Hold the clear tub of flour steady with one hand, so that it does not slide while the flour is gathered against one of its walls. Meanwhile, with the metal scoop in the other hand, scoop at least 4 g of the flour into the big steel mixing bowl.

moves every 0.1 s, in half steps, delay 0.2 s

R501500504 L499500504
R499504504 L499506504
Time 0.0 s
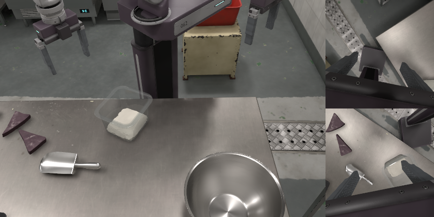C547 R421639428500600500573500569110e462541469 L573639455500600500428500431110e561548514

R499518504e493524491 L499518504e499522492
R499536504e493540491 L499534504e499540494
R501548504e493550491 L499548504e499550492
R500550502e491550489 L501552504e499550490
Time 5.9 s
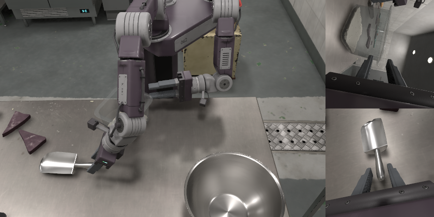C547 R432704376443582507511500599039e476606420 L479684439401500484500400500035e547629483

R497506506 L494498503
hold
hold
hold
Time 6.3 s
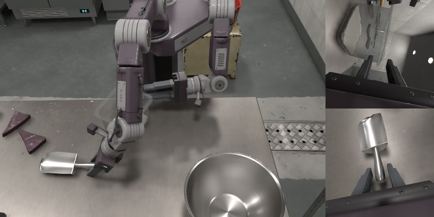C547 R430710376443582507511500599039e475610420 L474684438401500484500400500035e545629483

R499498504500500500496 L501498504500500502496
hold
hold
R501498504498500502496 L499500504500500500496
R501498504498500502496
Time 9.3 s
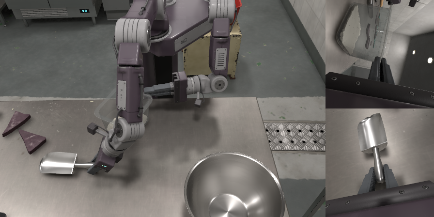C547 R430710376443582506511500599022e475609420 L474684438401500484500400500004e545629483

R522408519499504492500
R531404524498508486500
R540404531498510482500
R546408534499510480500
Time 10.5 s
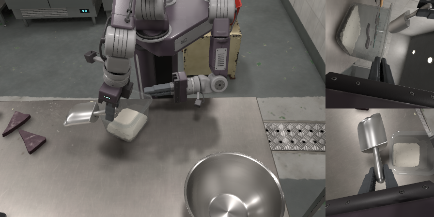C547 R454660391475597506526501596021e478566448 L474684438401500484500400500004e545629483

R573436546490514468500
R571444543488514468500
R566458539488514468500
R556474533488514470500
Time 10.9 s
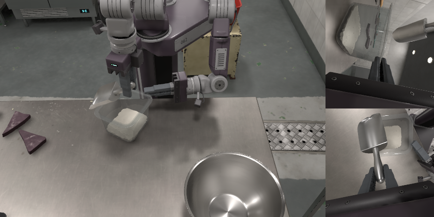C547 R471644401500600499537501593021e480557464 L474684438401500484500400500004e545629483

R541496523489512474500
R524512515492510481500
R511512507
R503504504498502498500
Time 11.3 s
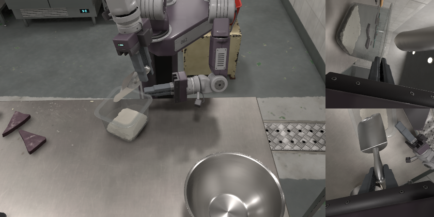C547 R482638407518598490545501589021e481554476 L474684438401500484500400500004e545629483

hold
hold
R493508507497500494500
R487522510494498487500
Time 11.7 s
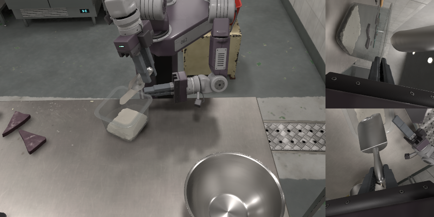C547 R484641408524596486548500587021e481553477 L474684438401500484500400500004e545629483

R476538517489498478500
R469550522487500474500
R465552522485502474500
R469550520487500476500
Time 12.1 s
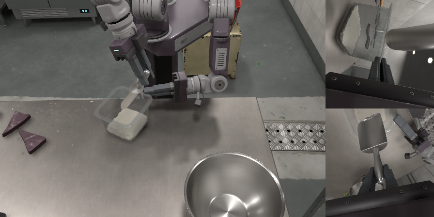C547 R481645409533593482547500588021e479554477 L474684438401500484500400500004e545629483

R473544519488500480500
R475538519490500483500
R480532516492498485500
R484530514493498489500
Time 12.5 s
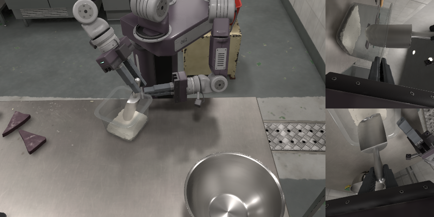C547 R475656413550582473548500588021e469556471 L474684438401500484500400500004e545629483

R493526509
R499522506
R501518504503500504500
R502516502505500507500
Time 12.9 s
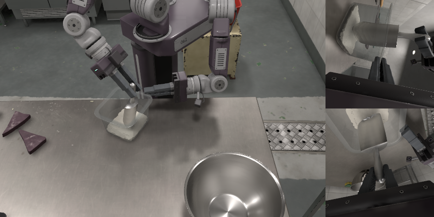C547 R471663415557576469548500588021e461560466 L474684438401500484500400500004e545629483

R504512502507500511500
R504508501508500515500
R506510501510500519500
R506514499511500522500
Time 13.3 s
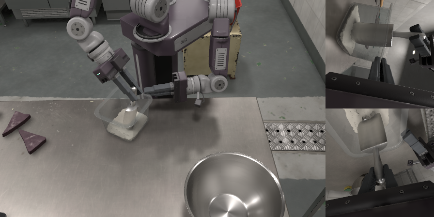C547 R472666415553580472548499588021e461561464 L474684438401500484500400500004e545629483

R508516499511500524500
R508518499513500526500
R510524497515500526500
R513526496515500528500
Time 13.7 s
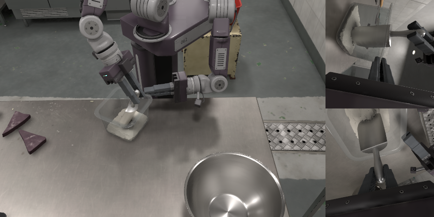C547 R473669414540589479548499588021e468559464 L474684438401500484500400500004e545629483

R510526497513500526500
R504522501511500522500
R498518504508500517500
R493514505506500513500
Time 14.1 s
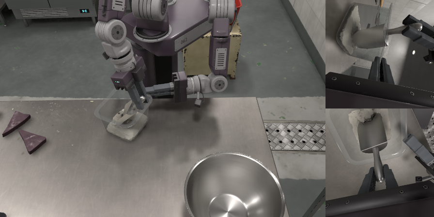C547 R475675413522597489548499588021e474559461 L474684438401500484500400500004e545629483

R495510505505500511500
R499508504505500511500
R501504504505500509500
R504498502505500509500
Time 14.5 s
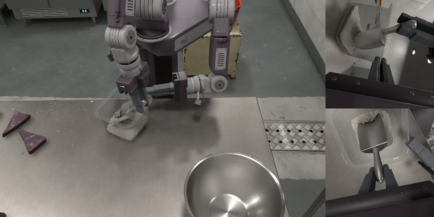C547 R475678413513599494548499588021e476560458 L474684438401500484500400500004e545629483

R506496501507500511500
R510498497506500513500
R512498498508500515500
R513496496508500515500
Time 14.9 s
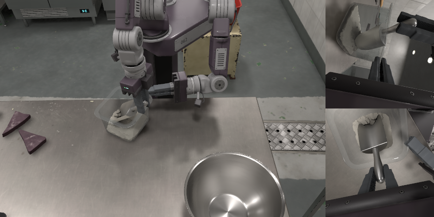C547 R476678412505600498548499588021e479561456 L474684438401500484500400500004e545629483

R513490496506500513500
R510482497505500511500
R508478499505500509500
R508478499505500511500
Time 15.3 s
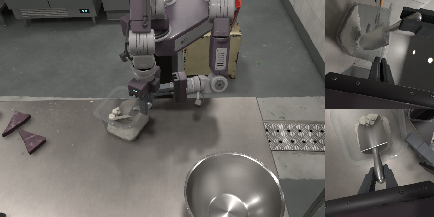C547 R478677411495600504548499588021e483562453 L474684438401500484500400500004e545629483

R512488498510500517500
R517502494515500524500
R519512492517500528500
R517514494514500530500
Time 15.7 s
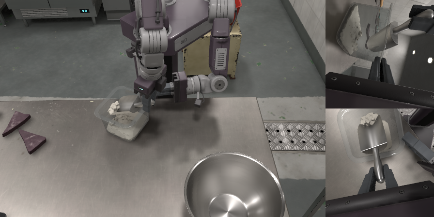C547 R480674410486599508548499588021e487563452 L474684438401500484500400500004e545629483

R513512496512500530500
R508508497513500528500
R508498499511500522500
R508486499510500517500
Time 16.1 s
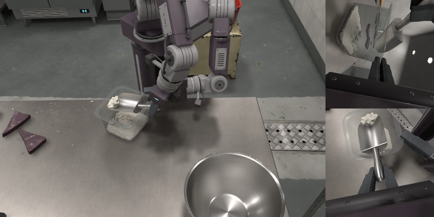C547 R484676408465592520548500587021e496571443 L474684438401500484500400500004e545629483

R508480499508500513500
R508480499505500511500
R504488502
R501496504502498502500
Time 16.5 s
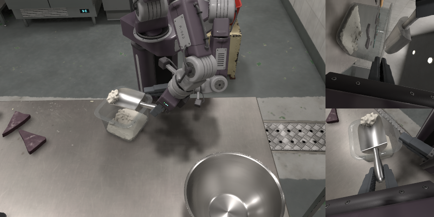C547 R486674407453584527549500587021e502578438 L474684438401500484500400500004e545629483

R499498504
hold
hold
hold
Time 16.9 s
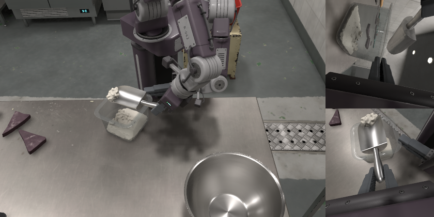C547 R486673407451583527548499588021e503578438 L474684438401500484500400500004e545629483

R500500502
hold
hold
hold
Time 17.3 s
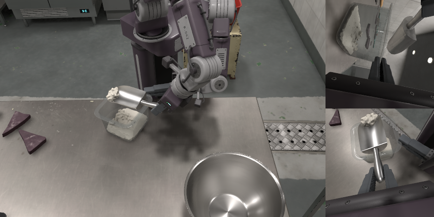C547 R486673407451583527548499588021e503578438 L474684438401500484500400500004e545629483

hold
R502492500500494500500
R508482497498486500500
R523476491496480499500
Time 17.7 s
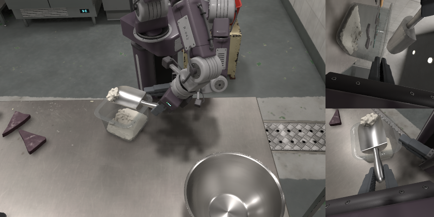C547 R486673407451583527548499588021e503578438 L474684438401500484500400500004e545629483

R536476486496474498500
R551476478494468497500
R564476472495464495500
R574478469495464495500
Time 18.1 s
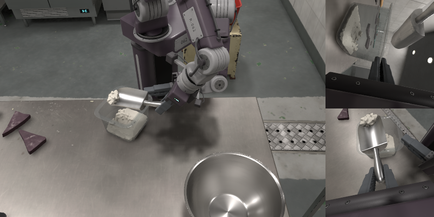C547 R491669404449584518535501594021e505576441 L474684438401500484500400500004e545629483

R579480466495462495500
R583482466495462493500
R585484466495462493500
R587486465495462493500
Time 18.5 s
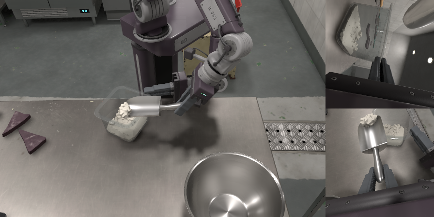C547 R506664397449586501509504600021e511575445 L474684438401500484500400500004e545629483

R589486465497462494500
R589486465497462492500
R589488465497462492500
R587490465497462492500
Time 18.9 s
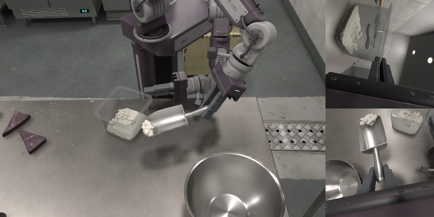C547 R524661389455588485481507598021e518578447 L474684438401500484500400500004e545629483

R587492467497460492500
R585494468497460492500
R580496470499462492500
R574500471499462492500
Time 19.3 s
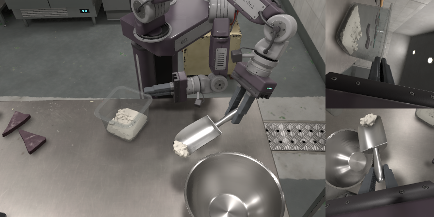C547 R543659381466590473455510589021e524583447 L474684438401500484500400500004e545629483

R566502476499462490500
R545498481502470486500
R522492487504478480500
R500478488507490473500
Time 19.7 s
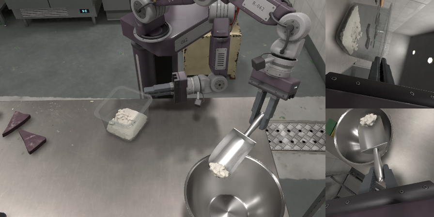C547 R558659375479592466435512575021e528590445 L474684438401500484500400500004e545629483

R485464490510500467500
R477456489513506463500
R473458491513506463500
R471462488510506465500
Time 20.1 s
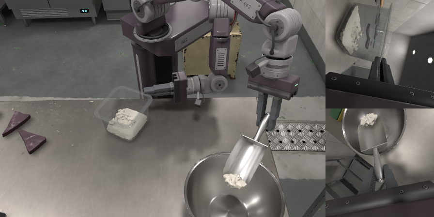C547 R561655371502595470429523567021e521584443 L474684438401500484500400500004e545629483

R469466490510506465500
R465468490513506463500
R463470489513506463500
R461474487511506463500
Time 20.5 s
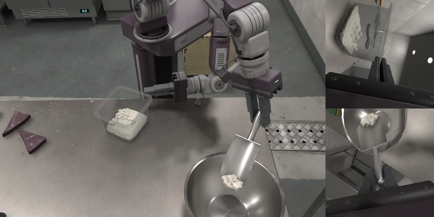C547 R556648369523594477439533572021e509577441 L474684438401500484500400500004e545629483

R459476489508506465500
R457480489508504465500
R457484491511504463500
R455488490509506463500
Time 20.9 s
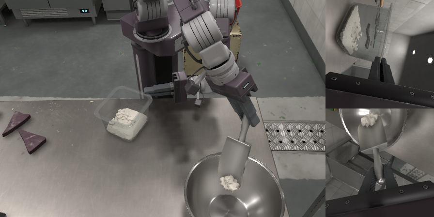C547 R548643365548586484452541577021e497575439 L474684438401500484500400500004e545629483

R453490490509506463500
R453496492509506463500
R453500492509506463500
R452504494509506463500
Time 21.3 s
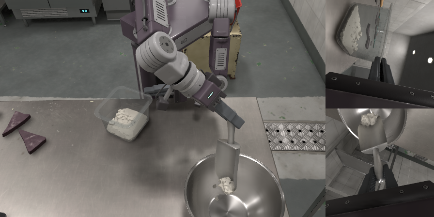C547 R537639362571569488469547583021e486578434 L474684438401500484500400500004e545629483

R452506494507504463500
R452510496507504463500
R452514498507506461500
R454520498507506463500
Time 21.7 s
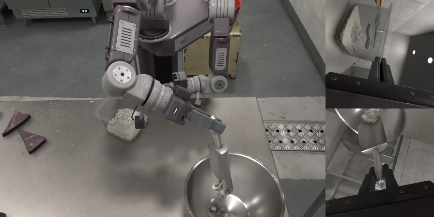C547 R527640360587547488486548587021e476587429 L474684438401500484500400500004e545629483

R458522499507504463500
R464522501506504467500
R467520504504504470500
R473518503503504476500
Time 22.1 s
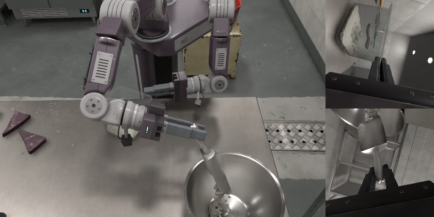C547 R518643358596525487500546589021e466601424 L474684438401500484500400500004e545629483

R481514504502502482500
R491506505501502490500
hold
hold
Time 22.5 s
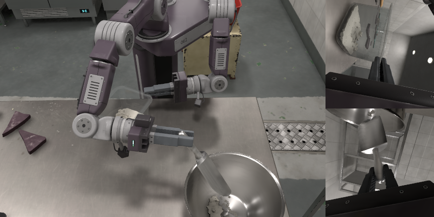C547 R512648357599506485511542590021e462614422 L474684438401500484500400500004e545629483

hold
hold
R501498506500500498500
hold
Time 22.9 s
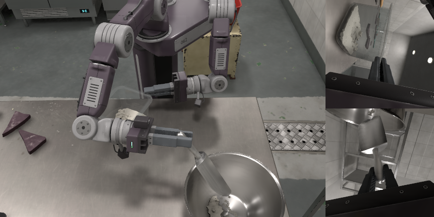C547 R511649357599503485513541590021e461614422 L474684438401500484500400500004e545629483

hold
R501498506498500500500
hold
hold
hold
